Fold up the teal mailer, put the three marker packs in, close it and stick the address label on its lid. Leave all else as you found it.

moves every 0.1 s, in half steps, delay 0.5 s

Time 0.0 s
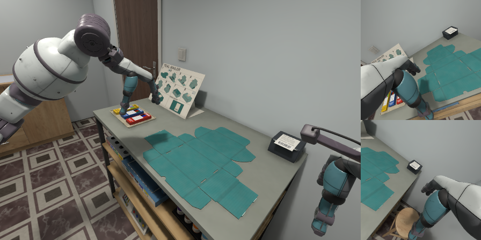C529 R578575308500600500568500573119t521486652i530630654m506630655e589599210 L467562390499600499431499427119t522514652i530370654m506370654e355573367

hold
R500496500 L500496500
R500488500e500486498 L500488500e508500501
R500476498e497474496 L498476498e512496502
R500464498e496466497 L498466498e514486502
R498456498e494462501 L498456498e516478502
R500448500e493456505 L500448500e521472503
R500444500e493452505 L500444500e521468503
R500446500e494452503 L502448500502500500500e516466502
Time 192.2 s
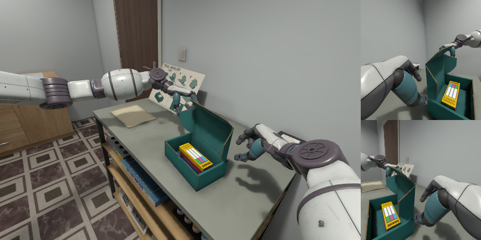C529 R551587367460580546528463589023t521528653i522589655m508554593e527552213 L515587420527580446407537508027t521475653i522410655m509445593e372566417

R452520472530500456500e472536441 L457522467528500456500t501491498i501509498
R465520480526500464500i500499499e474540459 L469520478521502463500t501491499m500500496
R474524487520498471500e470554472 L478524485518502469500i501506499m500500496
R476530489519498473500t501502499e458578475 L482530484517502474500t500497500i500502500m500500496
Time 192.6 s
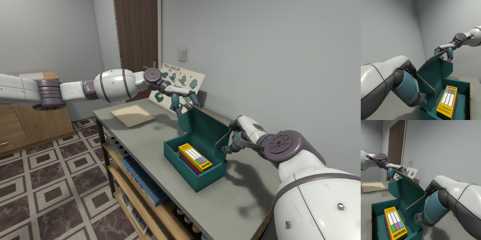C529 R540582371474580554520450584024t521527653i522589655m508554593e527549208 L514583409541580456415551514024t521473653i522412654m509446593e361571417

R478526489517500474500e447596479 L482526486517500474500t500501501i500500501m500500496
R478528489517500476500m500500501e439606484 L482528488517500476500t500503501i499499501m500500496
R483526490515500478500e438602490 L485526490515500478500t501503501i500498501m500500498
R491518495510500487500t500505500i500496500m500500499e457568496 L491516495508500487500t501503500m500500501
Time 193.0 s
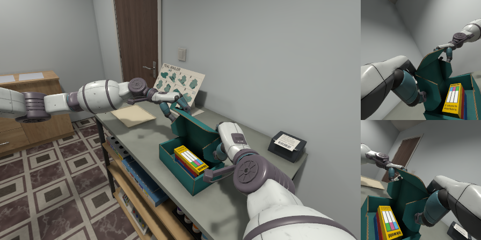C529 R532586366496573569503431573024t521527653i522588655m508554593e522557198 L507586404562572469432569525014t521466652i523418653m509445588e348584410

Ri500495500m500500497 Li500498500m500500503
Ri501495499m500499496 Lt501499500i500502500m500500504
R500504502500500500500t500506499i501493499m500500496 Li500502500m500500504
Rt500506499i501493499m500500496 Lt500503500i499496500m500500507
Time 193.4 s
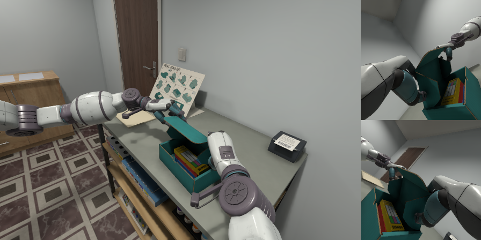C529 R529589364508563577491424564023t521528653i522588654m509554593e511575194 L503590402574564478445576534017t521468653i523416654m509445583e343594402

Rt500503500i501496500m500500496
Rt500501500i500497500m500500496 Lt500505501m500500503
Rt500499500i500498500m500501498 Lt500501500m500500501
R500500500m500501500
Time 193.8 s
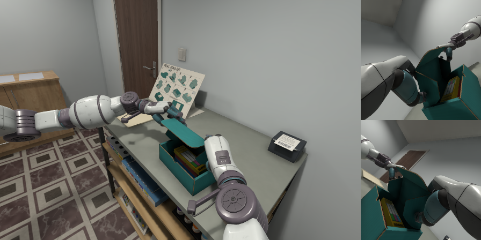C529 R529590364509562578489423563018t522531653i522586654m509554589e509579194 L503591402575562478446577534017t521469653i523416655m509446587e342596401

Rm500500502
Rm500500503
hold
hold
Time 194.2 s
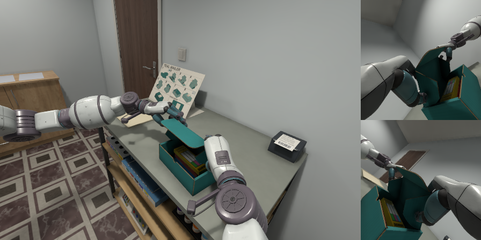C529 R529590364509562578489423562018t522531653i522586655m509554584e509579194 L503591402575562478446577534024t521473653i522412655m509446592e342596401

R493502493500498500500i500498499 L489500489500498500500t500501500i500499500
R486502486500494500500i500499499m500500501 L479498477500496500500t500502500i500498500
R481502480500492500500t500499500m500500502 L472498469502494498500
R481502480500494500500 L473492475
R488502487500496500500i500498500m500500502 L473480497500498500500
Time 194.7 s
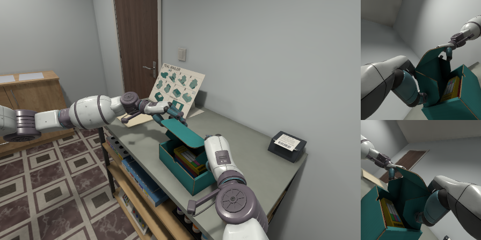C529 R529590364509562578489423563020t521530653i522586655m509555587e509578194 L503591402575562478446577534023t521472653i522411655m509446593e342596401

L475462524500498502500
Rm500500502 L479438527497492508500e469428555
Ri500498500 L484422516496484519500e465382583
L490424501497482523500e471364587
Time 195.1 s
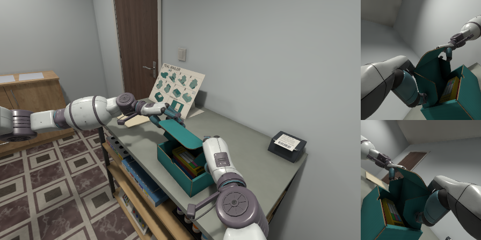C529 R526590361506562578487423562021t521530653i522588654m509555588e506581191 L499591397576562481446577533026t521474653i522410655m509446593e335596400

L490448489497482521500e482394561
Rm500500501 L494462483497484521500e496440533
L494464483497484521500e510482511
L496460482497482521500e524510499
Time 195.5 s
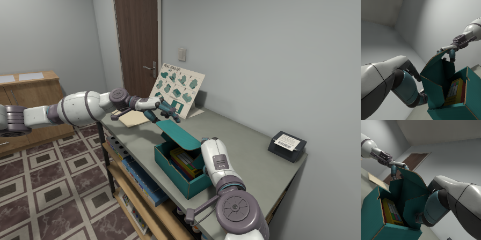C529 R525590360506562578486423562022t521529653i522588655m509554590e505582190 L494582401574565484441575530026t521475653i522410655m509446593e329582410

L500468468496474529500e548522496
L506472453493466539500
L518474439492458547500
L529482430493454551500
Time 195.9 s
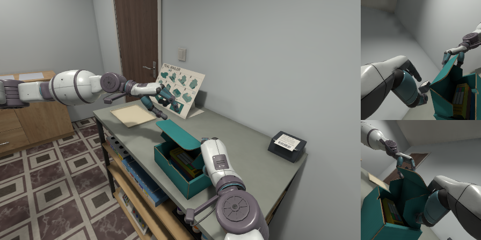C529 R525590360506562578486423562022t521529653i522588655m509554591e505582191 L492572399564576491426565520026t521475653i522410655m509446593e328568418

L543498426493450541500
L551514427497442525500
L549532431499440510500
L546540435501446504500e618530446
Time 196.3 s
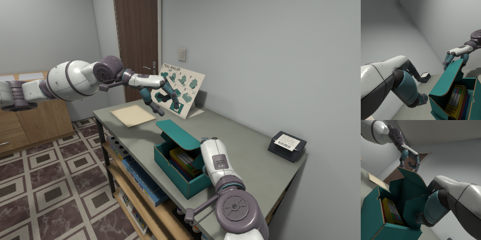C529 R525590360506562578486423562022t521529653i522588655m509554591e505582191 L491566392547589499412547502026t521475653i522410655m509446593e343571418

L532534455500464502500
L515518478502484502500
hold
hold
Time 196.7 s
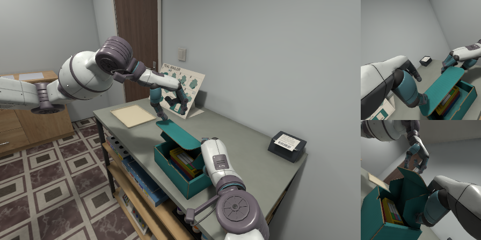C529 R525590360506562578486423562022t521529653i522588655m509554591e505581191 L499567379523597508409524465026t521474653i522410655m509446593e374574412

hold
Lt501501501
hold
R500500502 L502502498
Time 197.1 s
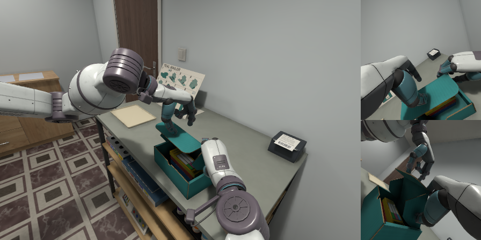C529 R525590359506562578486423562022t521529653i522588655m509554591e505582191 L504572371520597513419524447026t521474653i522410655m509446593e384577407

hold
hold
hold
Rt500501500 L497518492500496500500
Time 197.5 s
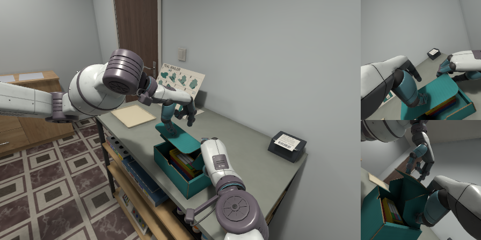C529 R525590360506562578486423562022t521528653i522588655m509554591e505582191 L504572371520597513419524447026t521474653i522410655m509446593e384577407

R504500501t500501500i500499500 L492532485498492502500
R524488499t500499500i500501500 L489542479498492502500t501501500
R544476498498498500500 L489538481498492502500
R552480509482486500500t500498500i500502500e535472536 L492528487
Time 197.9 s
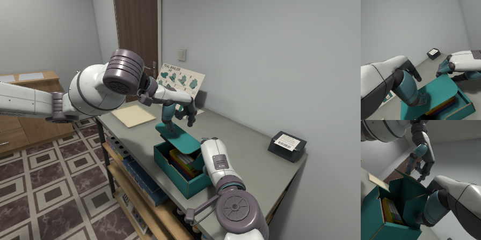C529 R525590360506562578486423562022t521528653i522587655m509554591e505582191 L504572371520597513418523447026t521474654i522410655m509446593e384577407

R549498522464472501500i499503500e552468570
R546514530452466502500m500500501e559460597
R543534533450464503500i500501500e559456609 Li500501500
R537536533452464502500e552454620 L502500502t500500499
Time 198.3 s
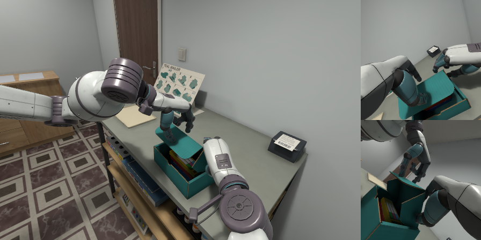C529 R529588359505562578486423562023t521527653i522588655m509554591e506581192 L502579367518598513421522443026t521474654i522410655m509446593e384581404

R529546533458464502500e539464626 Lt500499499
R517556536474464499500e518486619
R507568539490468499500e500508605 L500504500502500498500i500501500
R498562531498476500500e492518574 L496516497503500494500t500495500i500505499m500500499
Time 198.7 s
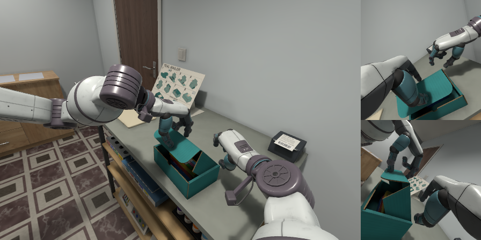C529 R538591364489582557471443577026t521526653i522590655m509554592e517574209 L502580367517598513421521442027t522475654i522409655m509446593e384582403

R492544515500486500500e493514539 L493528495507500491500t500494500i501506499m500500496
R486528500500494500500 L500536500507500491500
R483520492 L511534507505500493500t500495500i500504500m500500496e480510501
R489512493 L516536512505500493500t500495499i500504500m500500496
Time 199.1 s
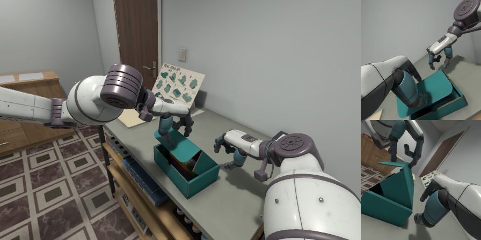C529 R541603370477591535451458576026t521526653i522590655m509554592e521571233 L502580367518598513422522442027t522476653i522409655m509446593e384582403

L514538512505500493500i500503500m500500496
L503542504510500487500t500496499i500501500m500500497
Rt502499501 L494540497515500480500t501496500i500499500m500500499
L485542490521500473500t501497500m500500501
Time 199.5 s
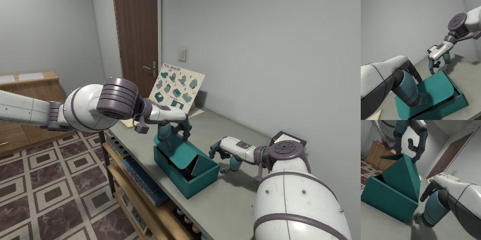C529 R539610372475591534446458573026t521526653i522590655m509554592e519574238 L502586367523596517423528443023t522473653i523414654m509446588e380585403

L482536488519500475500t501498500m500500503e448528491
L487524492498500500500t500498500m500500503e486506500
Rt502500500 L492510497478500529500t500499500i500501500m500500503e529482506
Ri500500499 L496504499466500545500i500501500m500500503e553474505
